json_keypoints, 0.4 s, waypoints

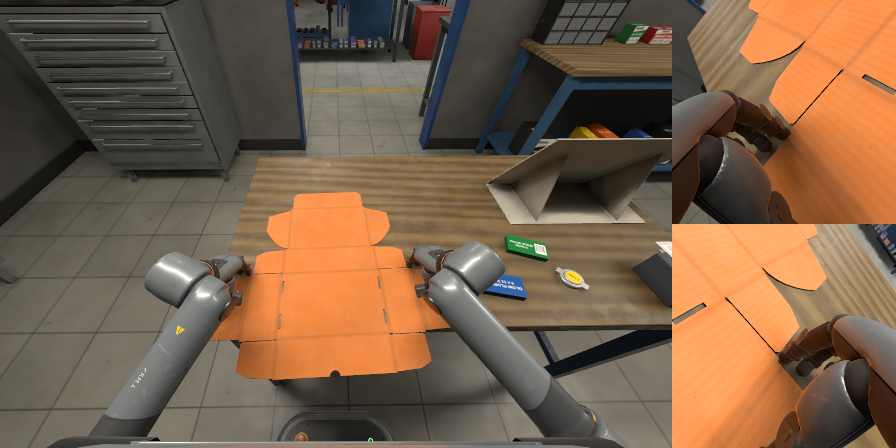R 445 -216 819, -5 -12 -99, 98 21 -7, 92, tips 17 -7 124, 29 101 125, 6 101 125, -17 101 121. L 419 245 820, -8 10 -99, -99 12 9, 92, tips 17 8 123, 29 -101 125, 6 -101 124, -17 -101 121. Base. Head 0 49. Camera 128 0 1391, 66 0 -75, 0 -100 0
{"right": {"points": [451.0, -201.9, 938.5, 390.8, -228.0, 823.5, 499.6, -204.7, 815.4], "thumb": [16.6, -7.3, 123.6], "index": [28.5, 100.5, 124.8], "middle": [5.6, 101.0, 124.5], "ring": [-17.5, 101.5, 121.1]}, "left": {"points": [427.8, 232.9, 939.2, 363.3, 251.9, 825.2, 473.9, 238.5, 815.2], "thumb": [16.8, 7.5, 123.3], "index": [28.5, -100.5, 124.7], "middle": [5.6, -101.1, 124.3], "ring": [-17.4, -100.7, 121.1]}, "base": [0.0, 0.0, 0.000], "head": [0.001, 0.850]}

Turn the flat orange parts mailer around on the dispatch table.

{"right": {"points": [422.0, -201.5, 936.4, 361.0, -228.0, 822.3, 468.2, -205.3, 812.8], "thumb": [16.7, -7.4, 123.8], "index": [28.6, 97.0, 125.6], "middle": [5.6, 100.9, 124.6], "ring": [-18.0, 101.8, 121.1]}, "left": {"points": [403.4, 232.0, 937.0, 338.4, 252.6, 823.8, 447.4, 238.1, 812.5], "thumb": [17.3, 8.2, 123.4], "index": [28.6, -96.9, 125.5], "middle": [5.6, -100.4, 124.7], "ring": [-17.5, -100.5, 121.0]}, "base": [-0.1, 0.0, 0.000]}
